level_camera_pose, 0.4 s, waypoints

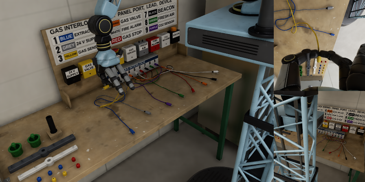R -171 533 923, 2 99 -11, 68 -9 -72, 0, tips 0 -14 158, 30 125 156, 0 9 160, -30 124 157. Base. Camera 757, -5 53 85, 100 9 0
R457633481502599489568491428000t500500500i500500500m500500500r500500500 B500500500

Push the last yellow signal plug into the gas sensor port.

R469627507499599487537488408000t500503498i500501499m500495497
